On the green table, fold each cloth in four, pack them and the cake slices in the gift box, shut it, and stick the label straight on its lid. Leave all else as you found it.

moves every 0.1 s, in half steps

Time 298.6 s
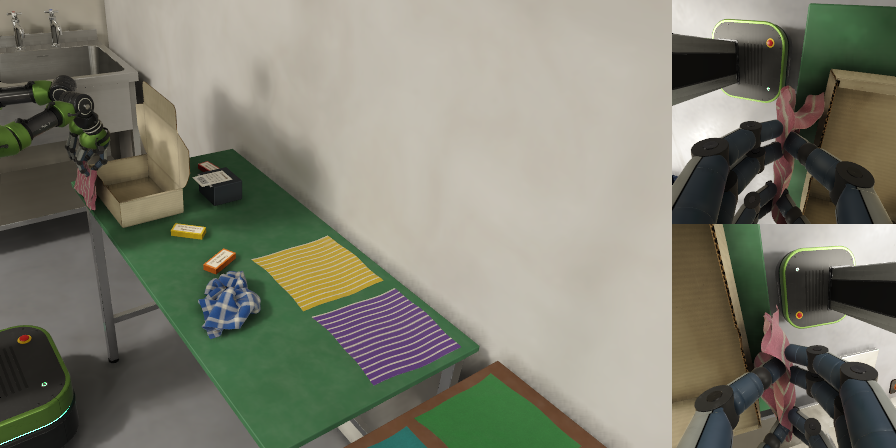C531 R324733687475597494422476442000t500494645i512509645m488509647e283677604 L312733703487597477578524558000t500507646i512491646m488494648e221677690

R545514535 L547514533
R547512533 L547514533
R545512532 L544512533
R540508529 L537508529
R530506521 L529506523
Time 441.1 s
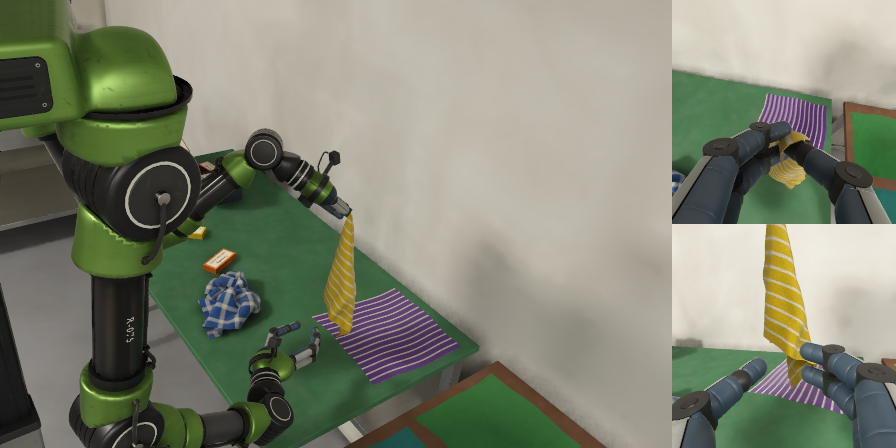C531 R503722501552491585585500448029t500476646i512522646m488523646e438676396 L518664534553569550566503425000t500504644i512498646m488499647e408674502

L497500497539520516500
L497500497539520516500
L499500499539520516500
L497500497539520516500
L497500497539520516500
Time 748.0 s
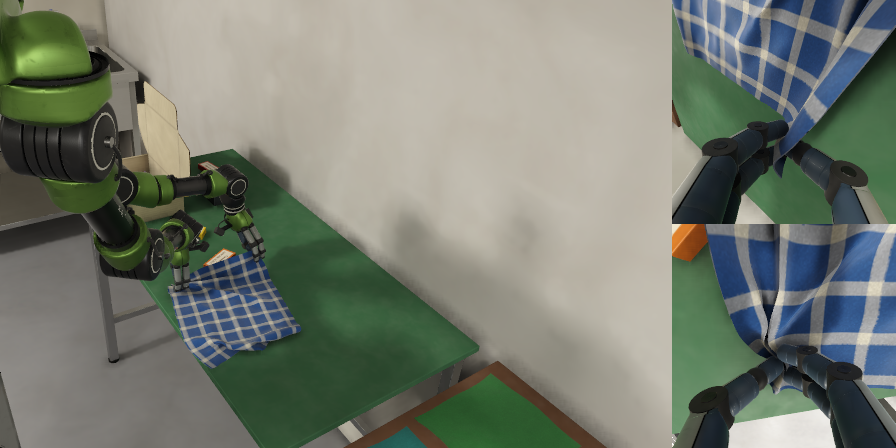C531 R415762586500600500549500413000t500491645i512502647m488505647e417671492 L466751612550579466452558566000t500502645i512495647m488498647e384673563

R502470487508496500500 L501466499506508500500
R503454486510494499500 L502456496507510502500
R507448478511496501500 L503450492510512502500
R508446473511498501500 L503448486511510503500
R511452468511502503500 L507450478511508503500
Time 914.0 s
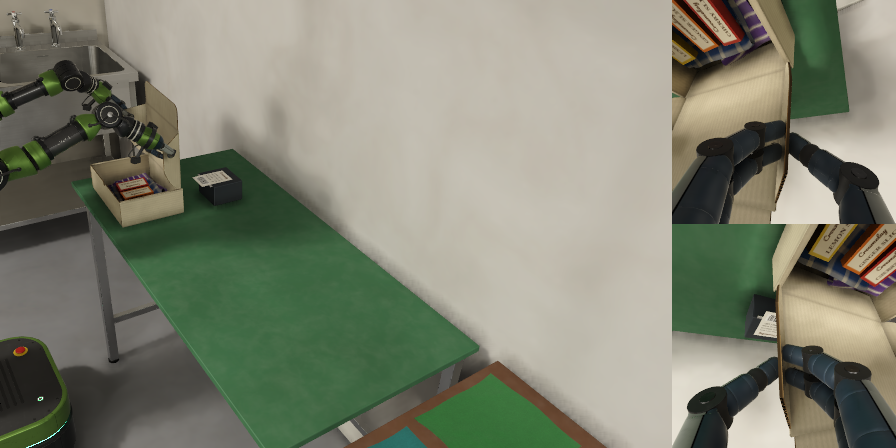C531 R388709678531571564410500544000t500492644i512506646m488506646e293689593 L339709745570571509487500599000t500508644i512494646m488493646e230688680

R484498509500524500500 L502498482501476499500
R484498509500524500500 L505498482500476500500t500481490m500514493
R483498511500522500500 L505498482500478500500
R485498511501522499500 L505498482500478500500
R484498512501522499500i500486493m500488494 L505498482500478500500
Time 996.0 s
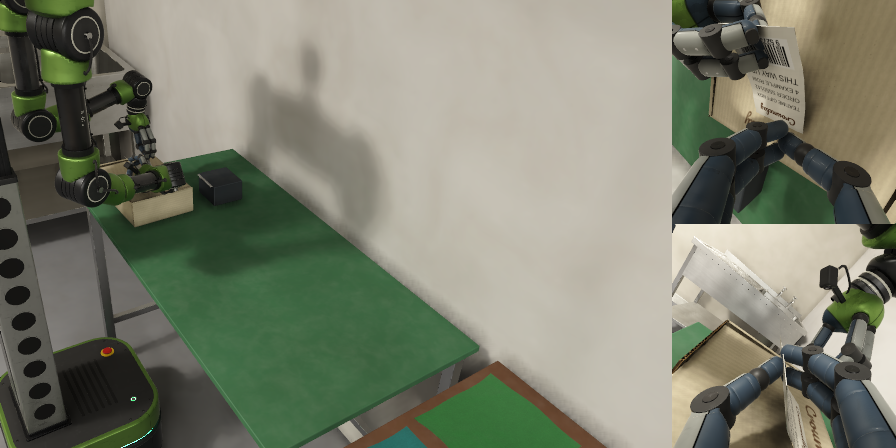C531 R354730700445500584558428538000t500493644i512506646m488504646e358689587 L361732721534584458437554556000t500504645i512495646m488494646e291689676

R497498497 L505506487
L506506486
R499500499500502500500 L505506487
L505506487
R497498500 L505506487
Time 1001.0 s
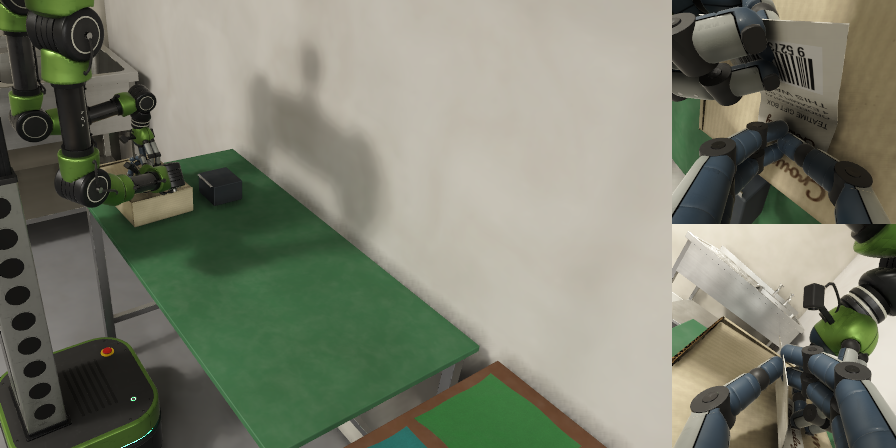C531 R355731701447500585559428536000t500493645i512506646m488504646e358689587 L366741714535584458436554555000t500503644i512495646m488494646e289689675

hold
hold
L500500497m500501500
L500502497
L499504499i500501500
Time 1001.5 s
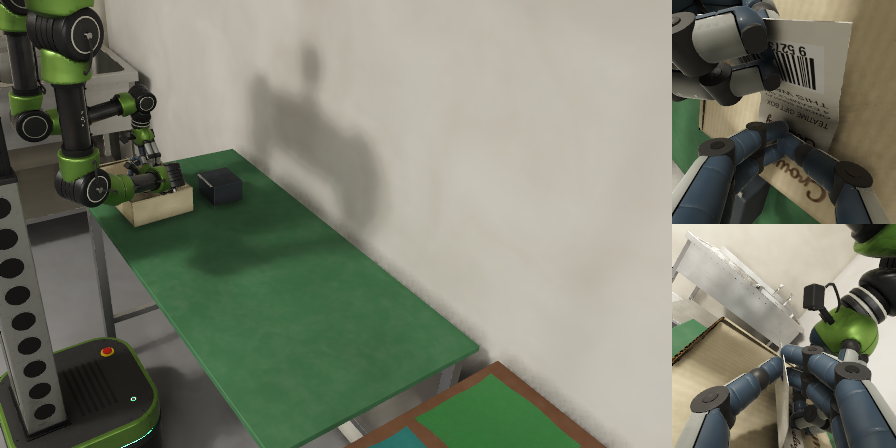C531 R355731701447500585559428536000t500493645i512506646m488504646e358689587 L366741714535584458436554555000t500503643i512495646m488494646e289689675

L499506499
hold
Lt500498500i500504499m500504499
Lt500493496i500508496m500508496
Lt500489495i500511495m500511495
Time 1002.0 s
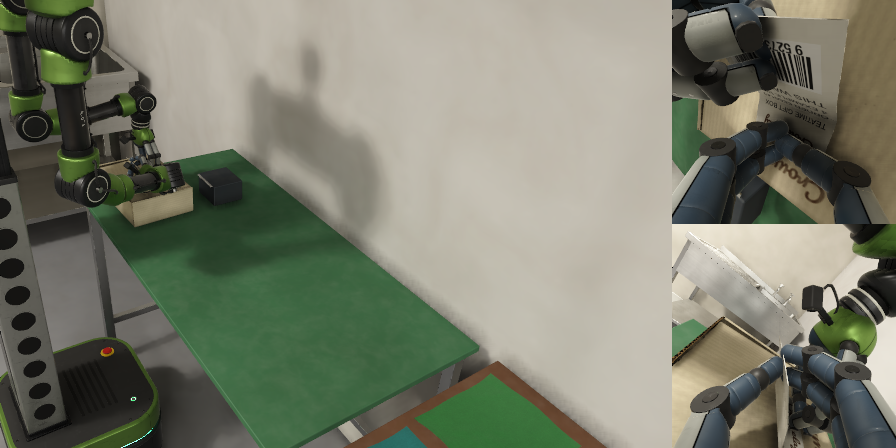C531 R355731701447500585559428536000t500493645i512506646m488504646e358689587 L366741714535584458436554555000t500501642i512495646m488495646e289689675

Lt500490494
Lt500493498i500506498m500506498
Lt500497500i500503499m500502499
L497502497t500498500i500502499m500501499
Lt500498500m500502499
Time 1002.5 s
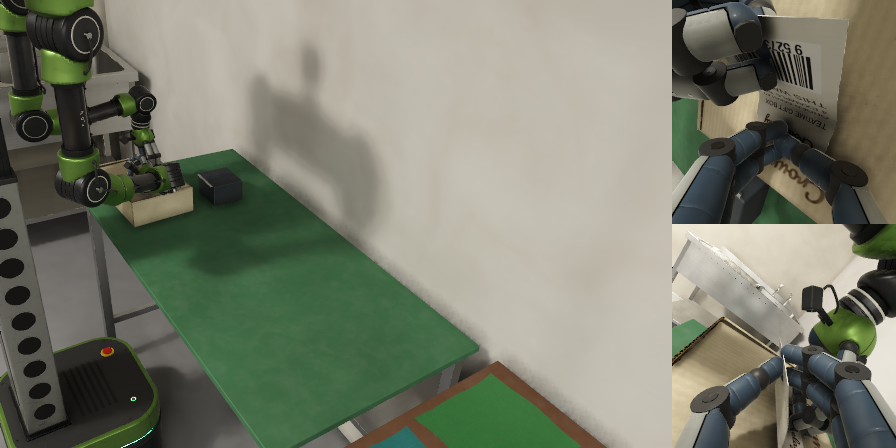C531 R355731701447500585559428536000t500493645i512506646m488504646e358689587 L366741714535584458436554555000t500500643i512494647m488494646e289689675

Lt500499500i500505498
Lt500499499m500505498
Lt500498499i500507498
Lt500497498i500507497m500506497
Lt500496500i500505498m500504499
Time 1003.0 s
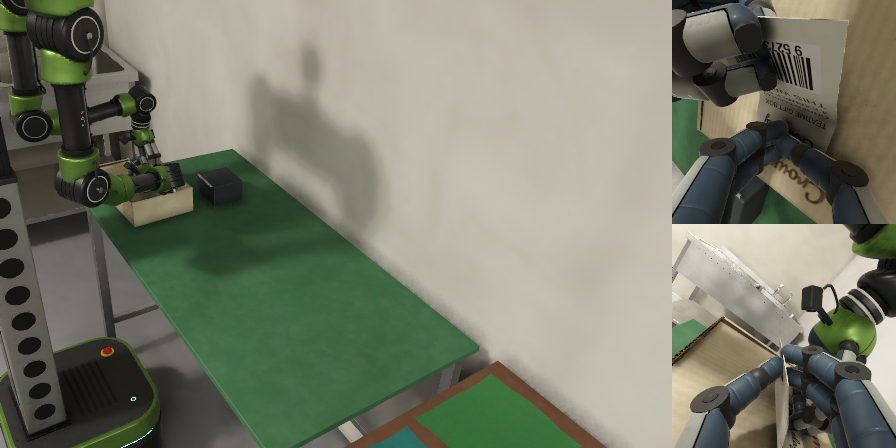C531 R355731701447500585559428536000t500493645i512506646m488504646e358689587 L366741714535584458436554555000t500500643i512495647m488494646e289689675

Rt500509496i500492496m500491495 Lt500498500i500504498m500503499
Rt500503499i500498499m500497499 L499504499
Rt500499500i500501500m500501500 Lt500502501i500503499m500502499
Rt500498500i500502500m500502500 Lt500498499i500506498m500504498
Rt500497500i500503500m500504500 Li500505498
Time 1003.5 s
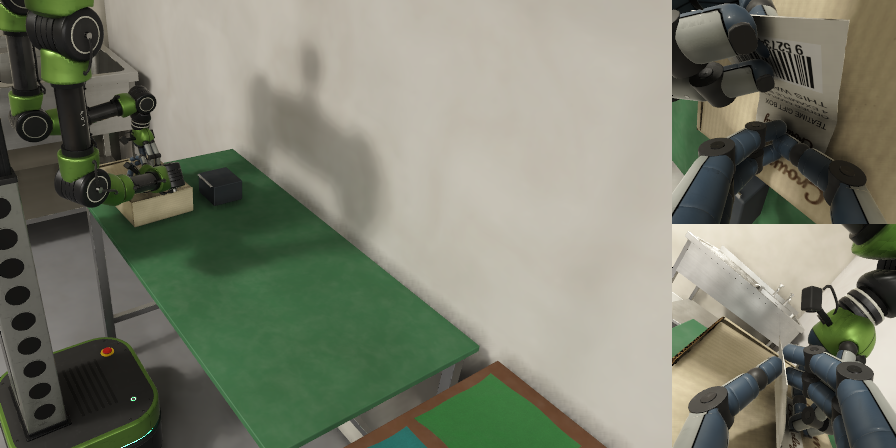C531 R355731701447500585559428536000t500491645i512508646m488505646e358689587 L366742714535584458436554555000t500499643i512494647m488493646e289689675

Rt500495500i500504500m500506500
Rt500490500i500508500m500511500 Lt500499500
Rt500489500
Rt500491500
Rt500494501i500503501
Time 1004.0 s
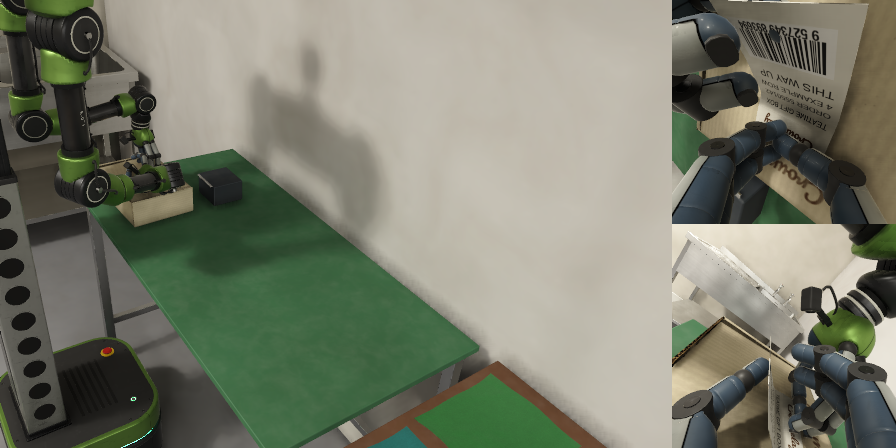C531 R355731701447500585559428536020t500479645i512515646m488516646e358689587 L366742714535584458436554555000t500499643i512494647m488493646e289689675

hold
hold
Rt500500501 L500504497
R500498497t500501500
R499496496t500502500
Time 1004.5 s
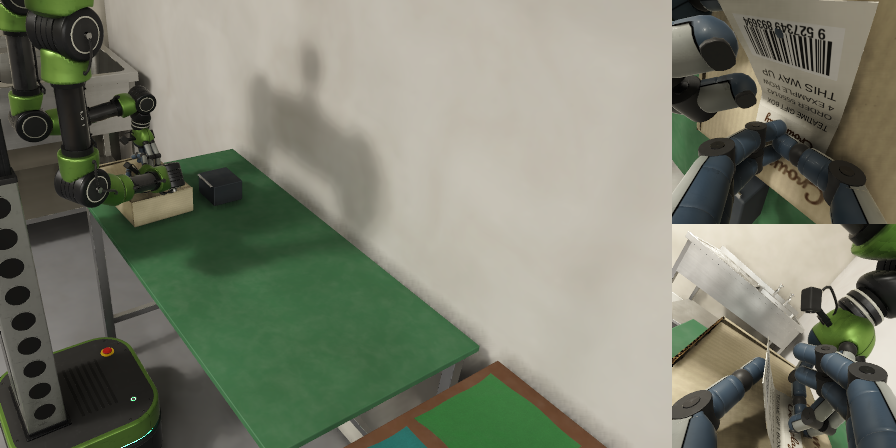C531 R355731701447500585559428536023t500477646i512517647m488517646e358689587 L366742714535584458436554555000t500499643i512494647m488493646e289689675

R495492491t500503500 Lt500499500
R489488485 L499504499500500500500t500501501i500503499m500502500
R481478477t500503500 Lt500499500i500505498m500504499
R477472466t500502499
R482466460501502499500t500502499 L497502497
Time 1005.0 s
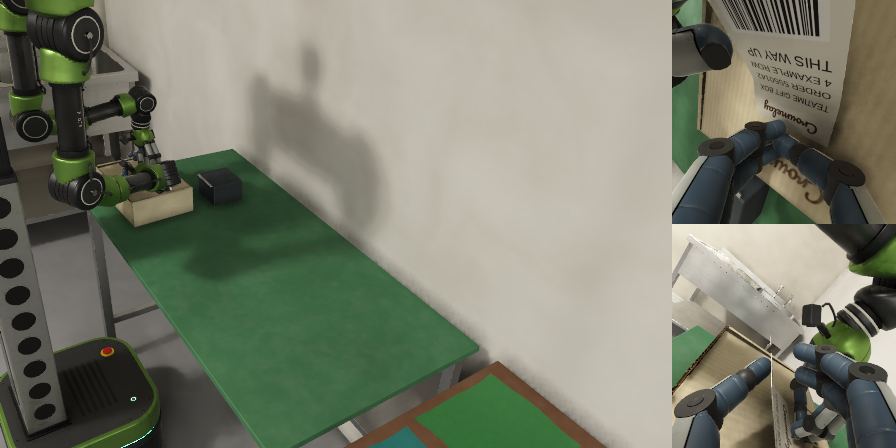C531 R352727697447500585559428536019t500481646i512517647m488517646e356689583 L366742714535584458437554555000t500499644i512493647m488492647e289689675

R493468457
R508470455501504499500
R518476454503504497500 L497504497
R522480453503504497500
R525482453503504497500
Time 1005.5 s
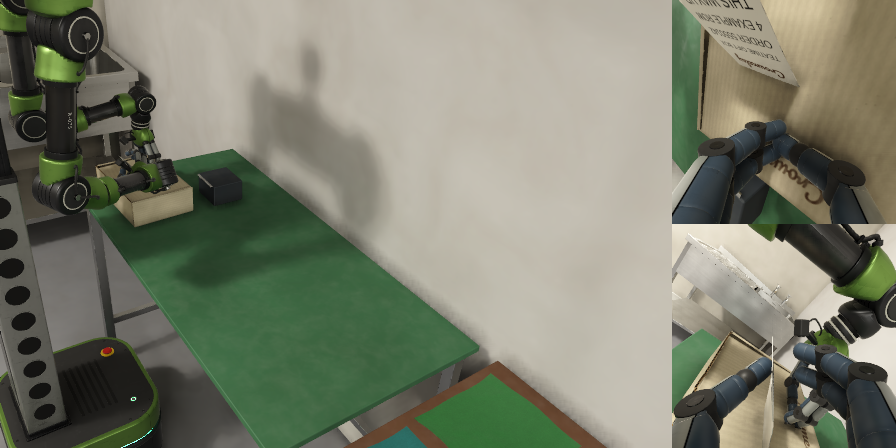C531 R355722687450500587559426534018t500482645i512517647m488517646e350687574 L366742714535584458437554555000t500499644i512494647m488493647e289689675

R528486453502506496500
R530488453503506494500
R534488458505508490500t500499500
R537490461506510486500
R541492465508510485500
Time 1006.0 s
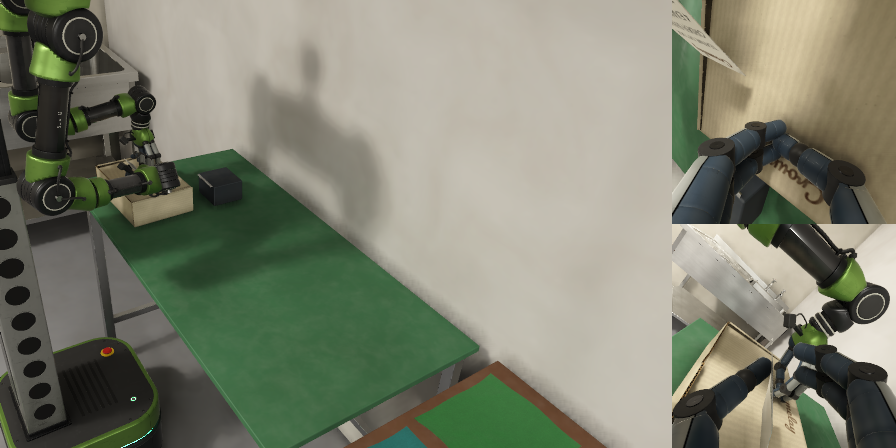C531 R362719678455501589555422529019t500481645i512517647m488517646e343686570 L366742714535584458437554555000t500499644i512494647m488492647e289689675

R543494467506510486500
R545494469505510487500
R548494472505510487500
R548494472506508489500
R549496474506508489500t500500501
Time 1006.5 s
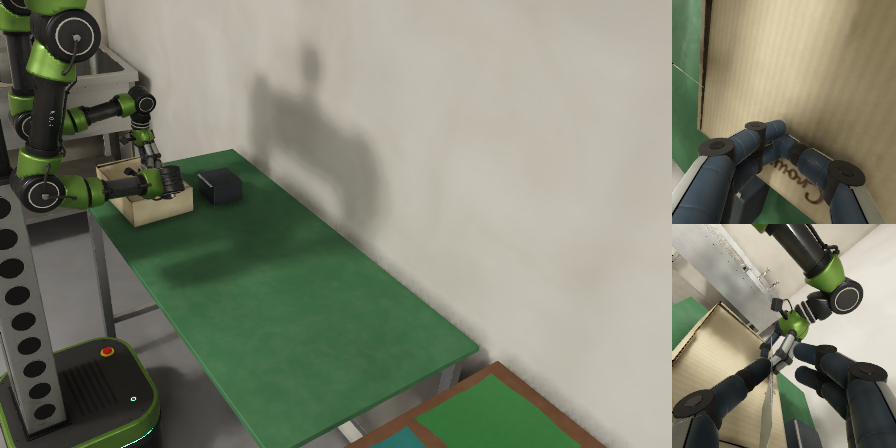C531 R373718672461501592550416522019t500481645i512517647m488517646e338685572 L366742714535584458437554555000t500499644i512494647m488492647e289689675

R549496474506508489500
R549496474505508490500
R551496475505508490500
R551496475503506489500
R549496477503506489500
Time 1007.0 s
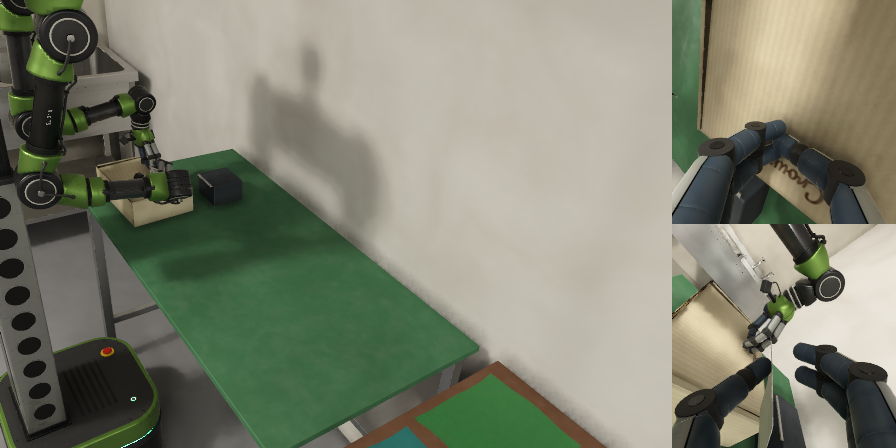C531 R384717667466500594544412516019t500481646i512517647m488517646e336685577 L366742714535584458437554555000t500499644i512494647m488492647e289689675

R548496478503506492500
R541498479503506494500t500501499
R530498483503504494500
R517500489
hold
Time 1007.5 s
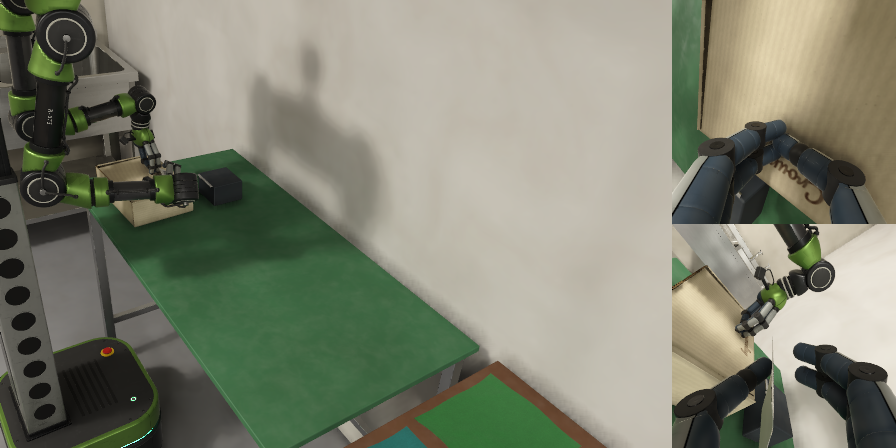C531 R391717663468500595540409513018t500482645i512517647m488517646e337686581 L366742714535584458437554555000t500499644i512494647m488493647e289689675

hold
hold
Rt500499500
Ri500498500
R494498505499500501500i500494500m500496501 L497498497
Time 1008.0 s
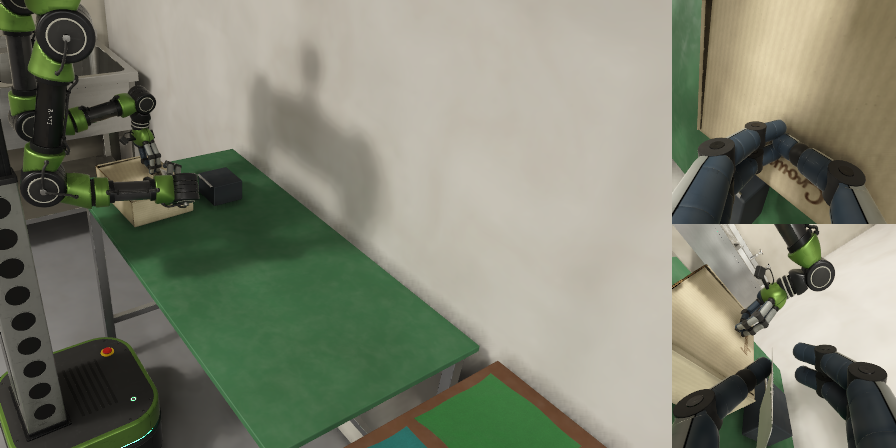C531 R391717663469500595540409513019t500481645i512516647m488517646e337686581 L366742714535584458437554555000t500499644i512494647m488493647e289689675

R488494514498498504500 L499490499
R479494525498496504500m500496500 L496480501
R470492535497494506500t500502499i500499499m500499499 L496470504t500503500i500503499m500502499
R466494542497492508500t500508498i500496498m500496498 L493466507503500500500t500502500
R464496547495492510500t500513495i500492496m500493496 L492468510504500502500t500500499i500504498m500503498
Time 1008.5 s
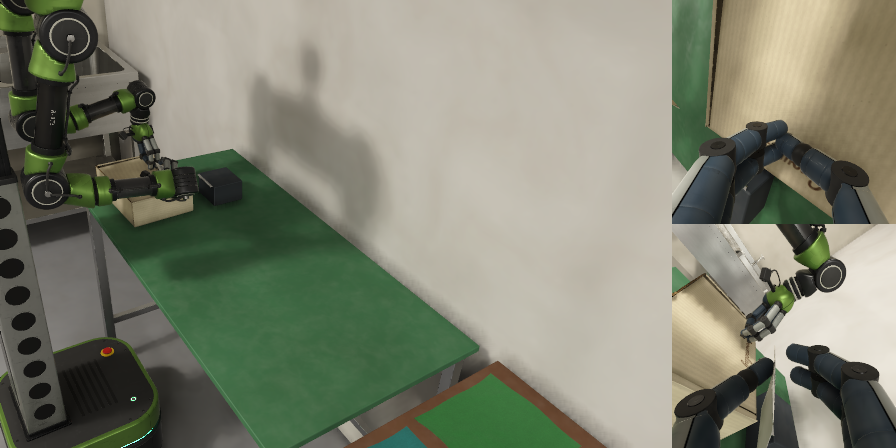C531 R387716669466500594543411516012t500483644i512511646m488512646e339686579 L365738714535584458436554555000t500501644i512494647m488494646e289689675

R462498548495492513500t500514495i500490496m500491496 L491468514508500503500t500496498i500507497m500506498
R462500548495490513500t500509496 L491470519510500505500t500494497i500508497m500507497
R462502548495490513500t500507498i500494498m500494499 L488470525511500506500
R462500548495490513500i500493498 L486474526511500506500t500501501i500502500m500501500
R461500549494492514500m500494498 L486476529510500505500t500502501i500500499m500499500
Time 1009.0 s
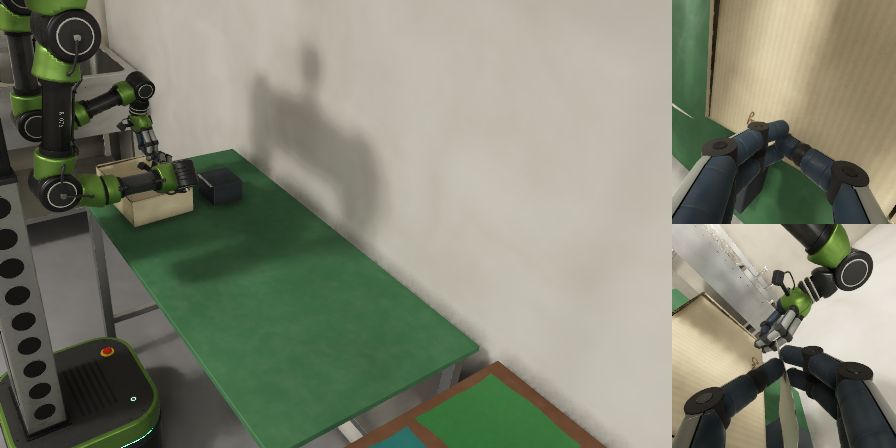C531 R378716681459500591550417523000t500492642i512505644m488507644e345687578 L363731720532588465434547559000t500502644i512495647m488495646e290689676

R461500549494492514500t500507497m500493497 L486478529510500505500i500500499
R462502548495490513500t500506498m500494498 L485482528510500505500t500502500
R462502548494490511500t500504499i500495499m500496499 L485488525511500506500t500501500i500501499m500501499
R462502548495492510500i500496498m500497499 L486494523511500506500
R462504548495494510500t500503499i500496499m500497499 L488496522510500505500
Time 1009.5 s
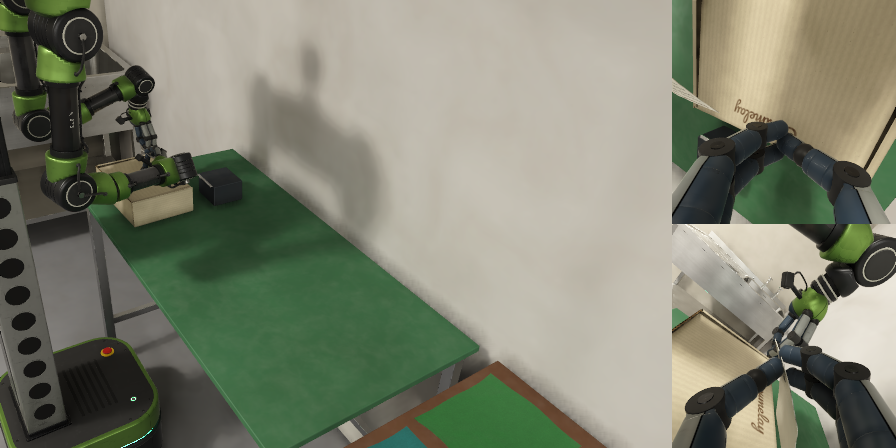C531 R370717691453500588556423530000t500492643i512504645m488506645e352689581 L360728726528592471433540562000t500502644i512495646m488494646e292689676

R462506548495494507500t500501500i500498499m500498500 L486498521510500505500m500501500
R462508548495494507500t500499501i500499500m500500501 L486498518510500505500
R461508546497492506500t500498501i500500501m500501500 L486498518510500505500
R461510546495494507500t500498501i500501500m500501500 L488498516508500503500
R467510541497494506500t500498501 L489500515508500503500
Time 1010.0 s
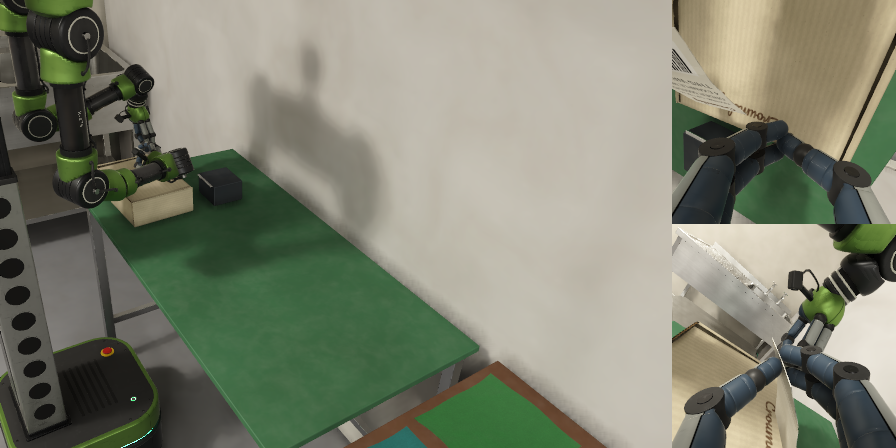C531 R362719702449500586559427535000t500490644i512505646m488507645e357689586 L358728730525594477432534565000t500502644i512495646m488494646e292689677

R473510533497496506500t500498501i500502500m500502501 L491500511507500502500
R484506520t500498501i500506501m500504501
R490502509499498501500t500499501 L496498501
Rt500499501 L497498500501500501500
hold
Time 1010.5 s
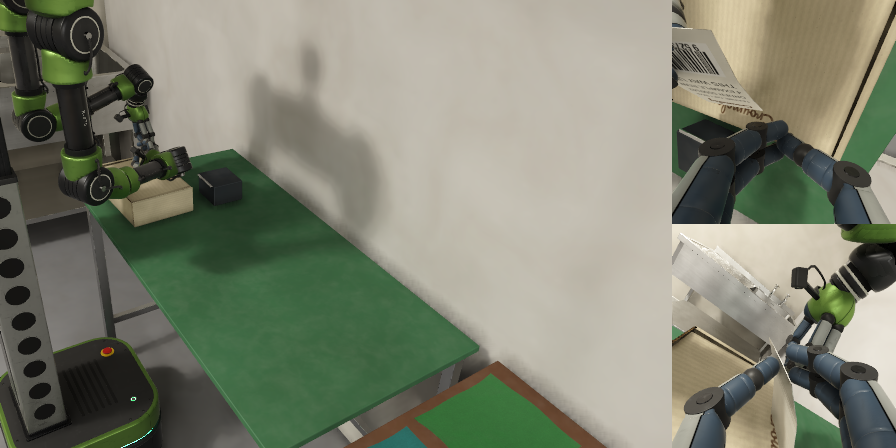C531 R360720706448500585559428536006t500487645i512511646m488511646e360689590 L357728732524595480431532566000t500502644i512495646m488494646e291689676

hold
hold
Ri500496500m500496500
hold
Ri500496500m500496500
Ri500495500m500495500
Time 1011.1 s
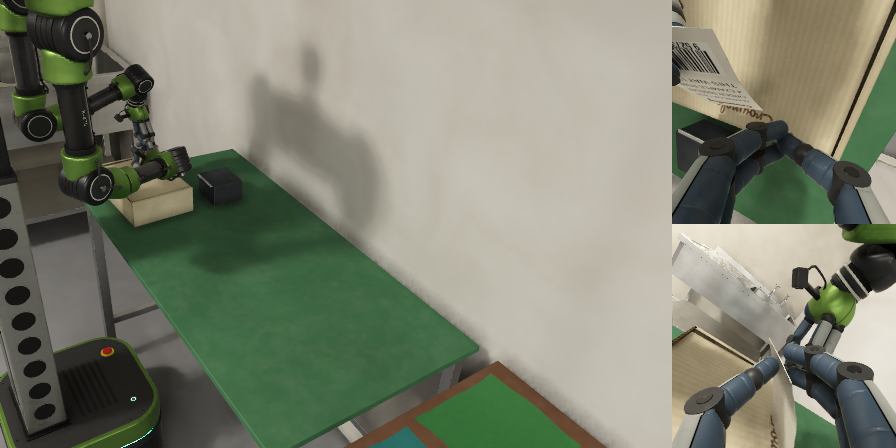C531 R360720706448500585559428537004t500487646i512508646m488508646e360689590 L357728732524595480431531566000t500502644i512495646m488494646e291689676

Rt500503499i500499500m500499500
Rt500506497i500498498m500498498
Rt500507497i500498498m500498498 Lt500501500
Rt500506498i500497499m500497499
hold
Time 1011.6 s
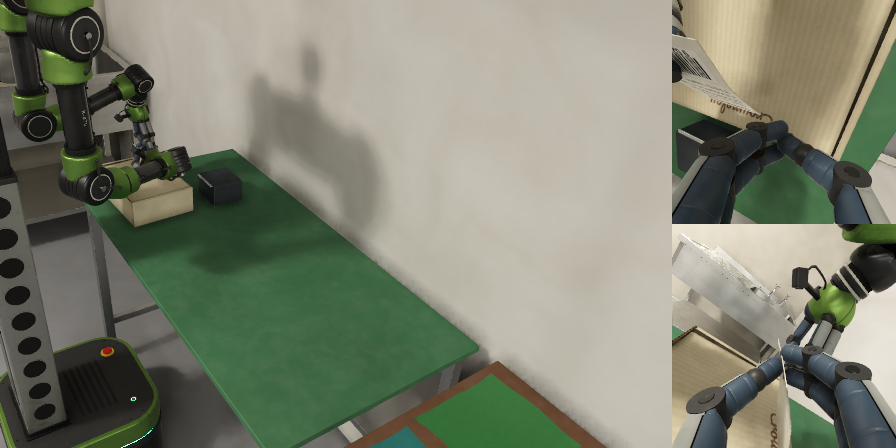C531 R360720706448500585559428537000t500491644i512506646m488506646e360689590 L357728732524595480431531566000t500503643i512495646m488494646e291689676

Rt500504499i500496499m500496499
hold
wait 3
R499500499
R497504497
R497506497 L500500497
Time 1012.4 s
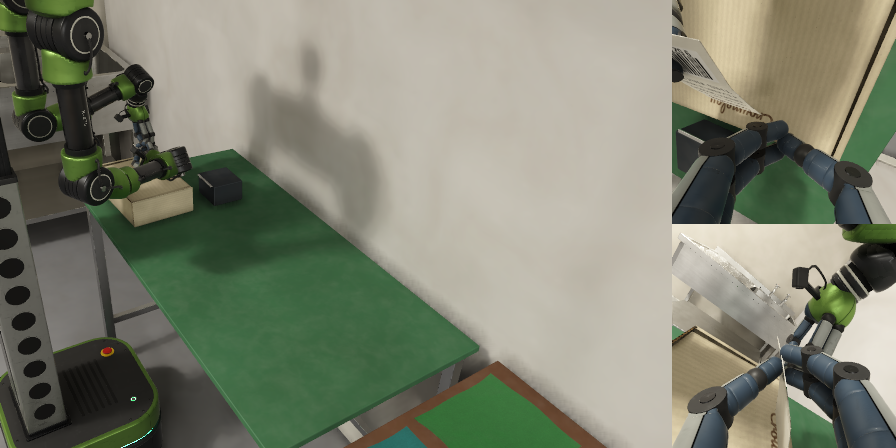C531 R360720706448500585559428537000t500491645i512505646m488505646e360689590 L357728732524595480431531566000t500503643i512495646m488494646e291689676

R496510496
R496512496 L500500494499498501500
R496512493 L500500494
R496512493 L500502494
R493512493 L502502496
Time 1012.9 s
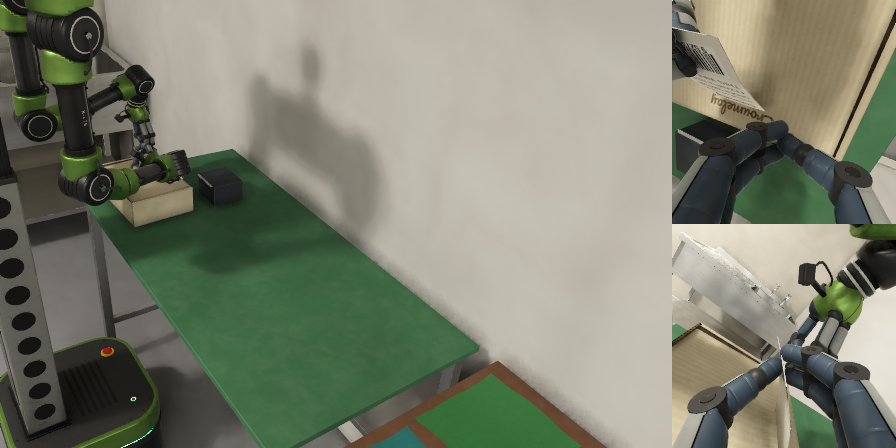C531 R359722705448500585559428537000t500491645i512505646m488505646e359689589 L357729731524595479431531565000t500503643i512495646m488494646e292689677

R493512493 L503502494499498501500
R493510493 L502502493
R492510491 L502502493497498503500
R490508492 L502502493
R489508491 L503502492
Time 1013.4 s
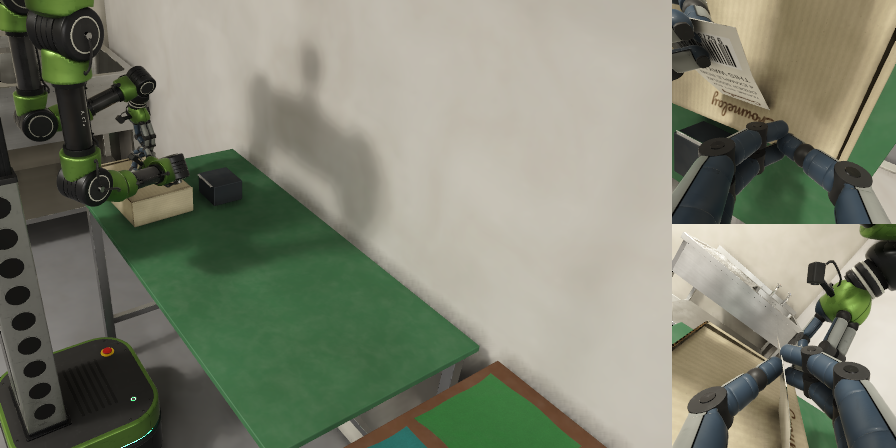C531 R358725704448500585559428537000t500491645i512505646m488505646e359689588 L358729730523595478429531564000t500503643i512495646m488494646e292689677

R489508491 L503502492497498500500
R489510491 L502502493496498501500
R490510492 L502502493
R492510491 L503504494499498501500
R492508491 L505504493499498501500
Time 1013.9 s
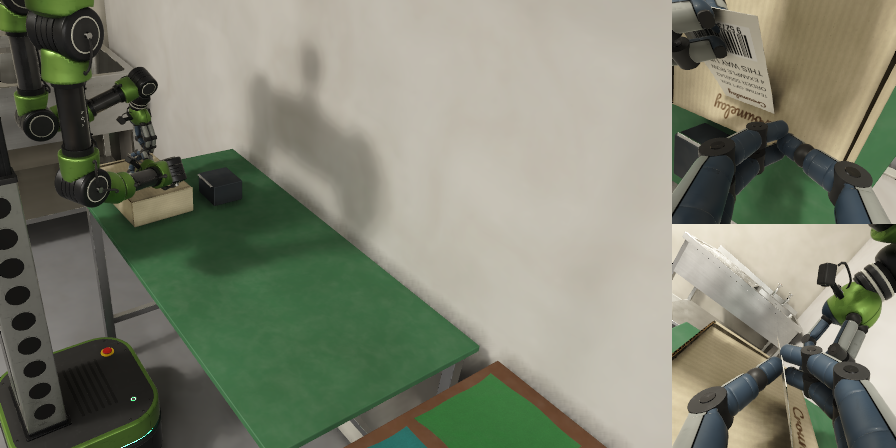C531 R356727702448500585559428537000t500491645i512505646m488505646e358689587 L358730729522595477429532562000t500503643i512495646m488494646e293689678

R492508491 L503502492497498503500
R490510492 L503502492497498503500
R492510494 L502502493
R492510494 L502504493499498501500
R495508494 L502504493499498501500
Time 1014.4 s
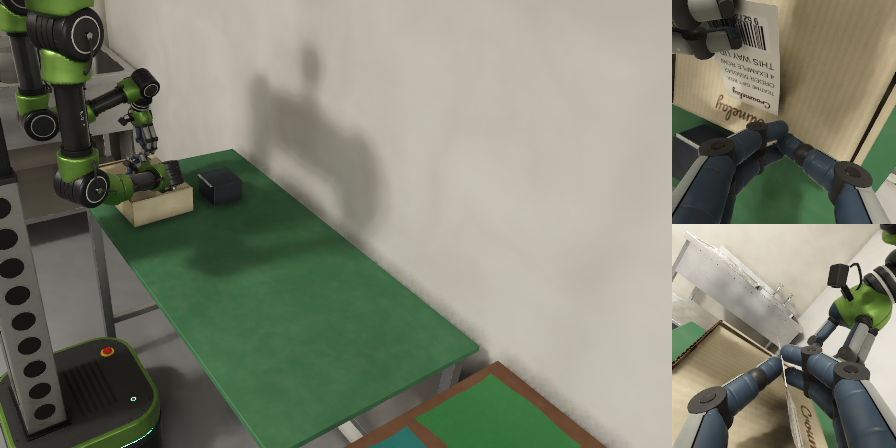C531 R354729701448500585559428536000t500491645i512505646m488505646e358689586 L359731727521595475427532561000t500503643i512495646m488494646e294689678

R495506494
Ri500496498
hold
R499500499
hold
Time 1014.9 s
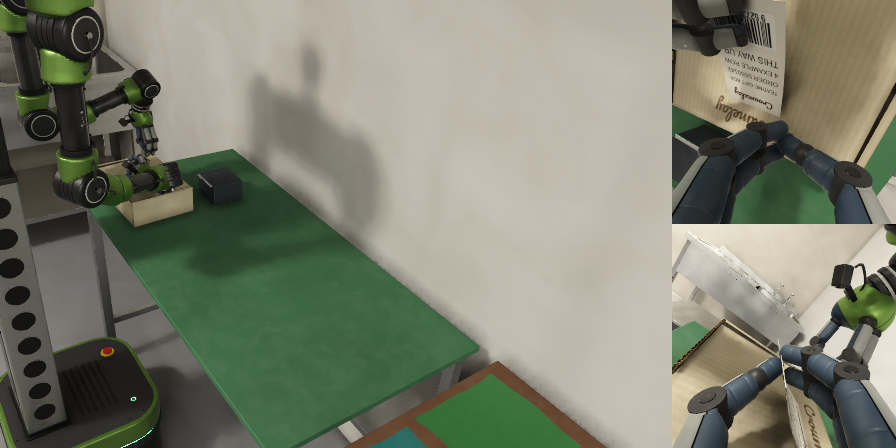C531 R354730700448500585559428536000t500491645i512505646m488505646e358689586 L360731727521595475427532560000t500503643i512495646m488494646e294689678

hold
hold
L500500494
L502500490
L502502487
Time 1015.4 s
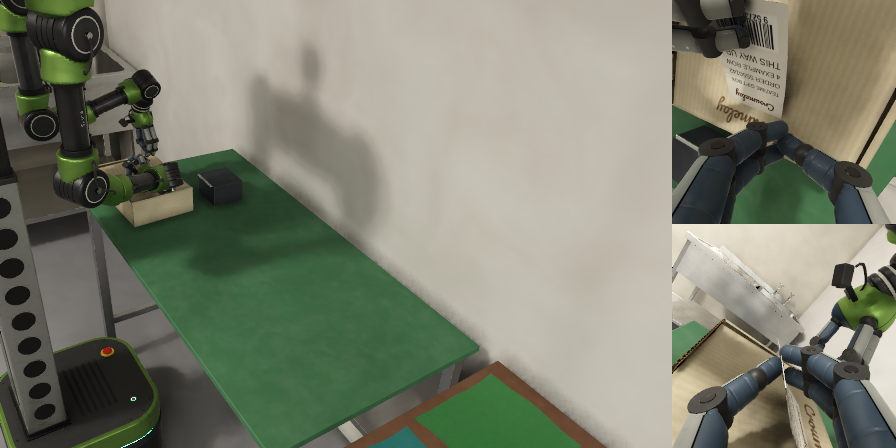C531 R354730701448500585559428537000t500491645i512505646m488505646e358689586 L360732726521595475427532560000t500503643i512495646m488494646e294689678

L501502486
L502504485
L502504485
L503502486
L503502486
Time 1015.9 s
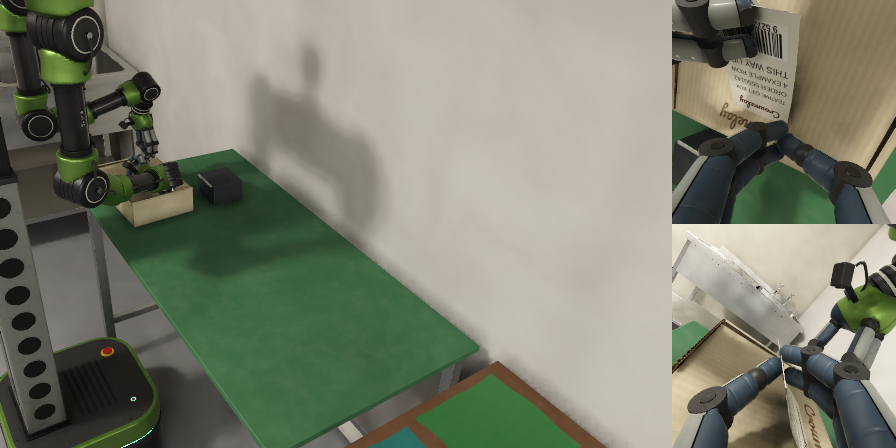C531 R354730701448500585559428537000t500491645i512505646m488505646e358689586 L360732724521595475427532560000t500503643i512495646m488494646e293689678

L503502486
L502504485
L502504485
L502504485
L503504486499500501500
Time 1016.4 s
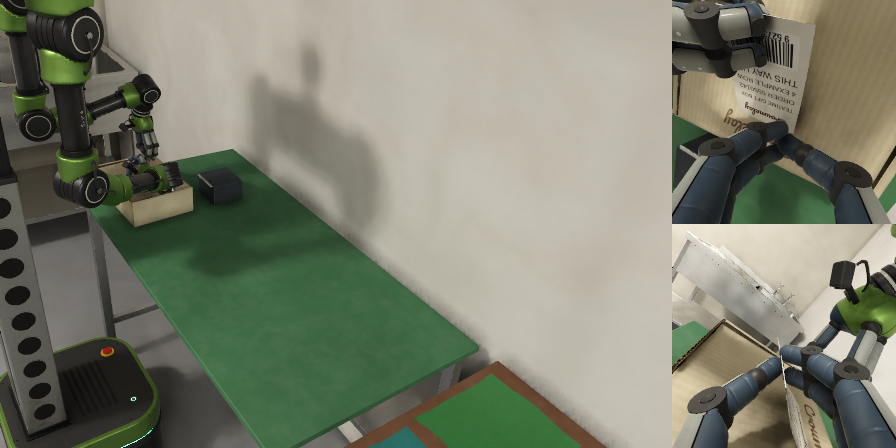C531 R354730701448500585559428537000t500491645i512505646m488505646e358689586 L361733721521595475427532560000t500503643i512495646m488494646e292689677

L503504486
L503504486
L503504486
L503506486
L502508487
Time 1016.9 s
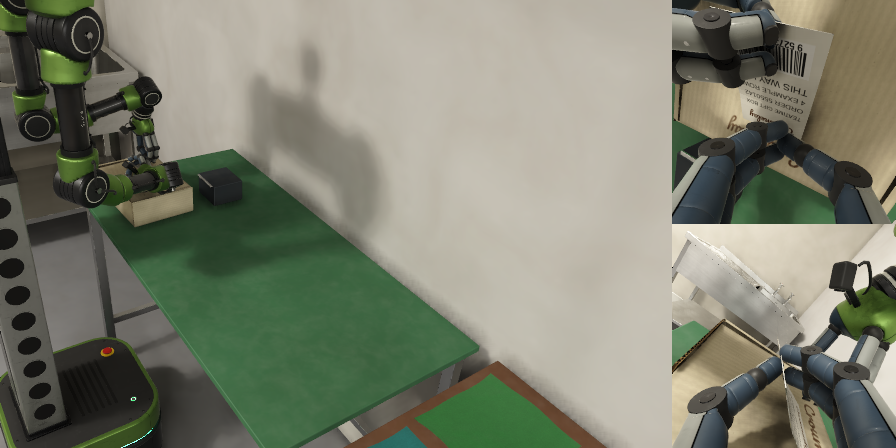C531 R354730701448500585559428537000t500491645i512505646m488505646e358689586 L362735718520595475426532560000t500503643i512495646m488494646e291689677

L502508487
L501508489
L501510489
R500500500 L501512489
L500512492
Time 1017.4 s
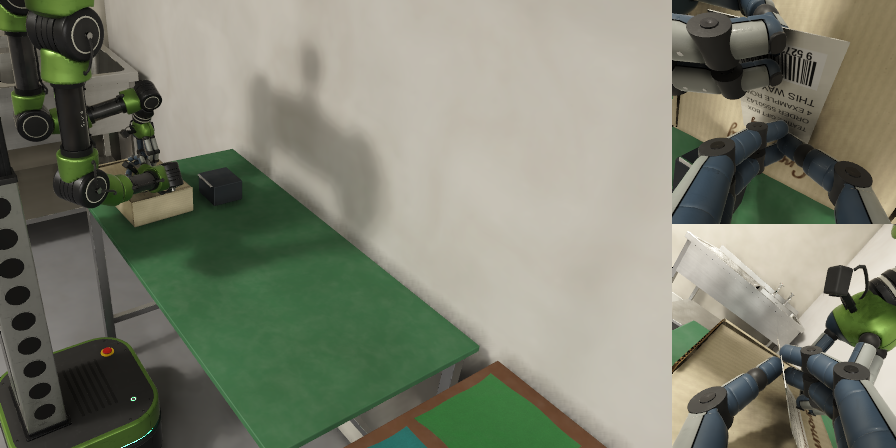C531 R354730701448500585559428537000t500491645i512505646m488505646e358689586 L363737716520595475426532560000t500503643i512495646m488494646e290689677

R501500501 L500512494
R501500501 L500512497
R503500500 L499512499
R503500500 L499510499t500501500
hold
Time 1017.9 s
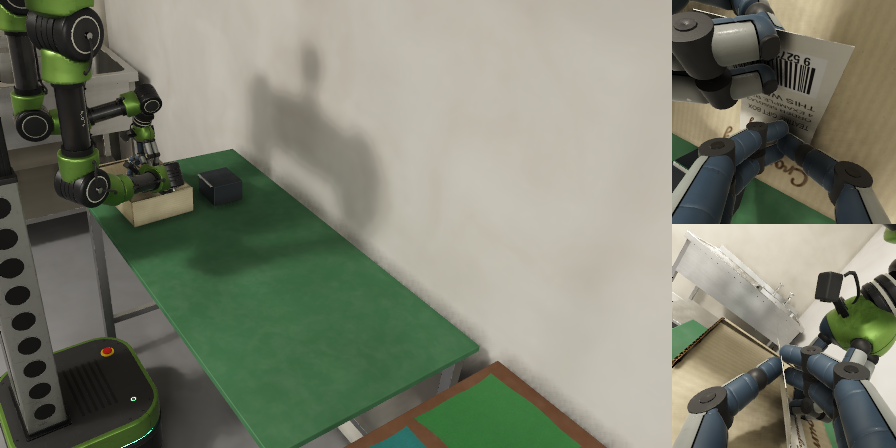C531 R355731701448500585559428537000t500491645i512505646m488505646e358689587 L363740716520595474426532560000t500503643i512495646m488494646e290689677

R500500500
L499500499
hold
hold
L499502499
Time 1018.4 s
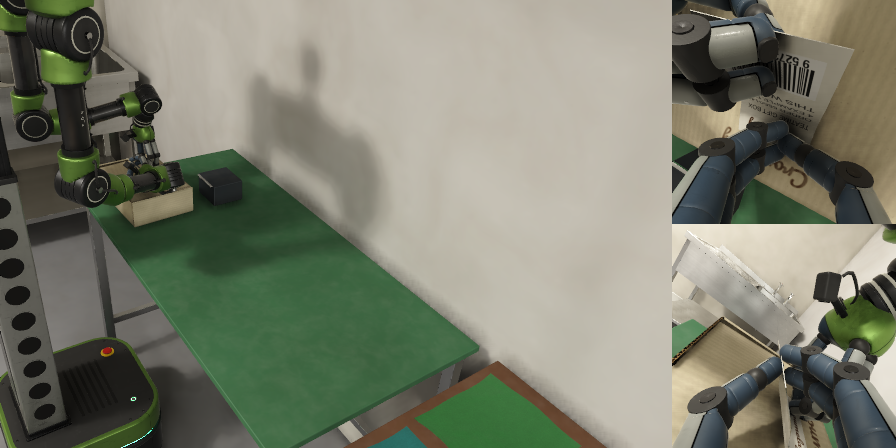C531 R355731701448500585559428537000t500491645i512505646m488505646e358689587 L363740716520595475426532560000t500503643i512495646m488495646e290689677

L499504499
L499506499
L499508499t500498500i500502499m500503499
L499510499t500493497i500507497m500507497
Lt500488494i500511495m500511495
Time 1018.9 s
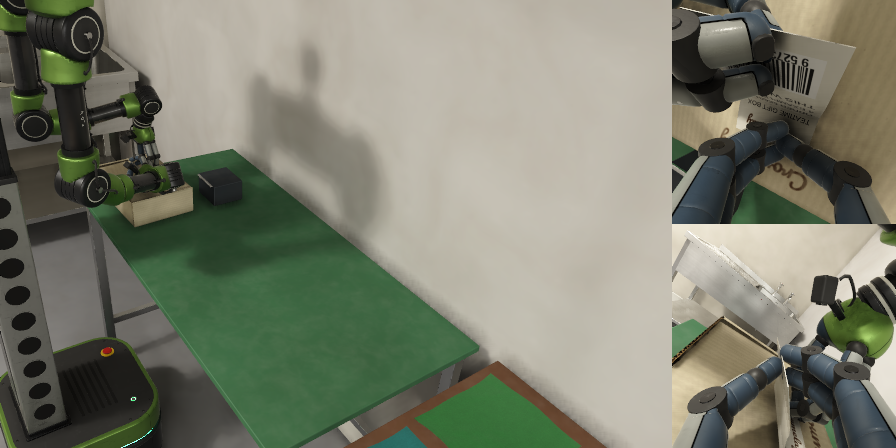C531 R355731701448500585559428537000t500491645i512505646m488505646e358689587 L363741716520595474426532560000t500501643i512496645m488495646e290689677

L499506499
Lt500490495m500510495
hold
Lt500490495i500511495
hold
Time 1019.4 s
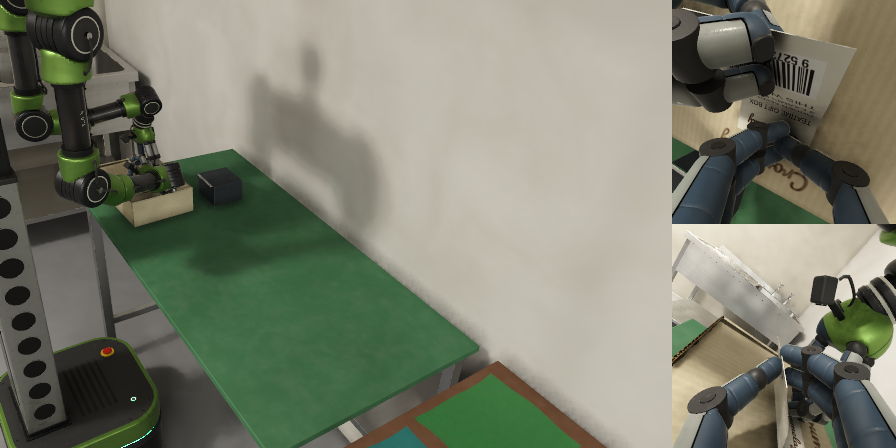C531 R355731701448500585559428537000t500491645i512505646m488505646e358689587 L363741715520594474427532560000t500499642i512496645m488495645e290689677

hold
L499506499
Lt500496499i500507498m500506498
Lt500503501i500501500m500500501
Lt500503501i500500501m500499500
Lt500500499i500502500m500501500
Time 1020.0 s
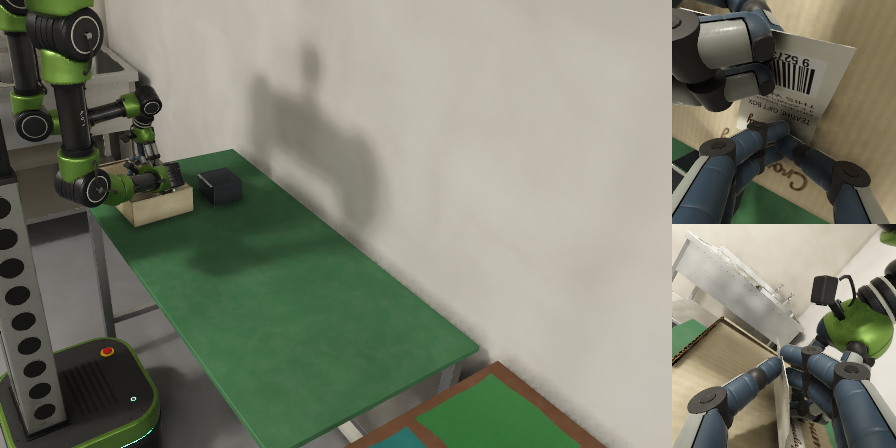C531 R355731701448500585559428537000t500491645i512505646m488505646e358689587 L363741716520595474426532560000t500501643i512496646m488495646e290689677

Lt500494497i500507497m500506497
Lt500489494i500511495m500510495
Lt500489495
Lm500510496
L497506500
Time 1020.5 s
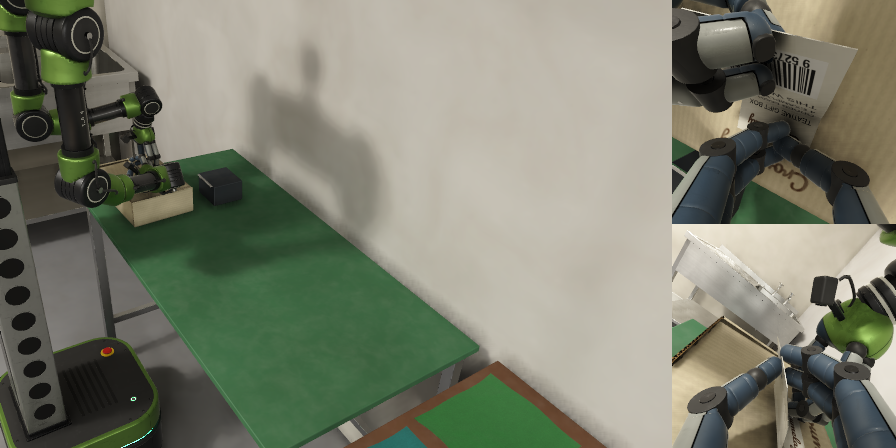C531 R355731701448500585559428537000t500491645i512505646m488504646e358689587 L363741715520595474426532560000t500499642i512496645m488495645e290689677

hold
hold
Rt500503499i500498499m500499499
Rt500501500i500499500m500500501 Lt500493497i500509497m500508497
R497498500500500503500t500498500i500502500m500502500 Lt500500501i500503499m500503499
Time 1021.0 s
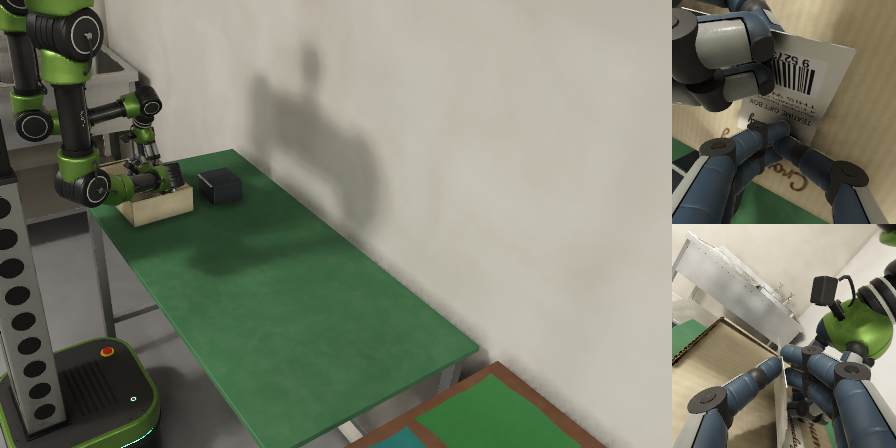C531 R355731701448500585559428537000t500490645i512506646m488505646e358689587 L363741715520594474427532560000t500499642i512496645m488495645e290689677

R497498500498500504500t500497500i500503500m500503500 Lt500504502i500500501m500499501
R499498499494500511500t500497500i500503500m500504500
R499498499491500517500m500503500 Lt500498498i500505498m500504498
R497498497486500521500 Lt500492495i500509495m500509496
R497500497485500525500t500500499 Lt500490494i500511495m500510495
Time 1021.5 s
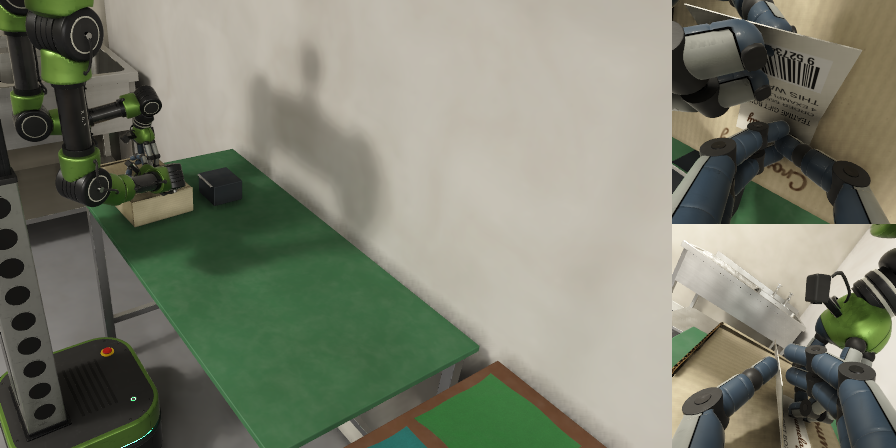C531 R354730701448500585565435540005t500486645i512509646m488508646e359689588 L363741716520594474427532560000t500500642i512496645m488495645e290689677

R496500496485500525500 Lt500490495
R496498496486500523500 Lm500510496
R493498495488500519500
R493498495489500518500
R492498494492500515500
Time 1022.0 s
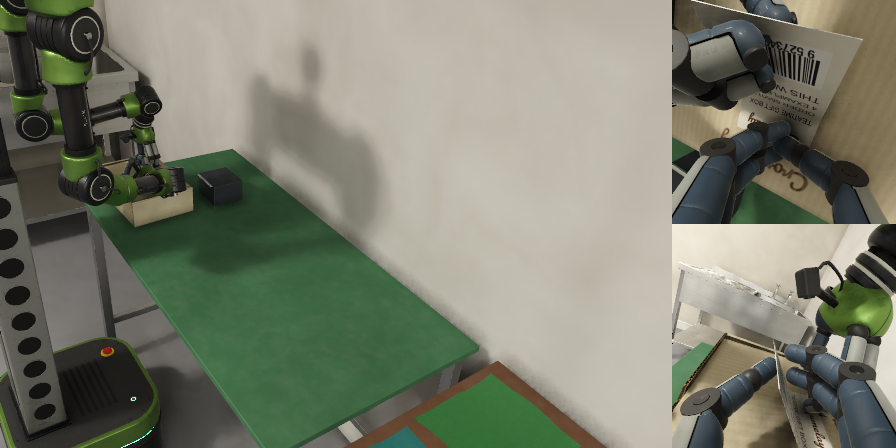C531 R354731701448500586574451545005t500487644i512509646m488509646e360689590 L363741716520594474427532560000t500499642i512497645m488495645e290689677

R490498492494498511500
R490498492 Lt500496499i500506498m500506498
R490498492 Lt500503502i500501500m500500501
R490498492 Lt500504502i500500501m500499501
R490498492t500499501 Lt500503501
